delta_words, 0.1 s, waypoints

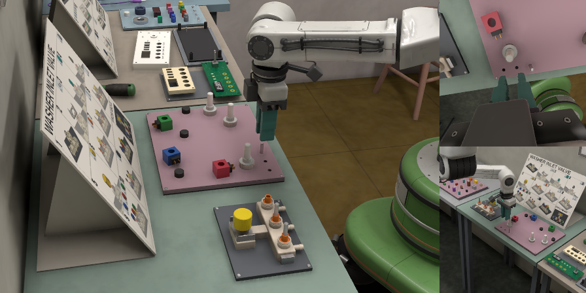R 104 662 1068, 0 100 0, -21 0 98, 19. Base. Camera 744, 1 55 84, 100 -2 0

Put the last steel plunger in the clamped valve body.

R left 1 down 14 away 38 tipaway 0 B500500500
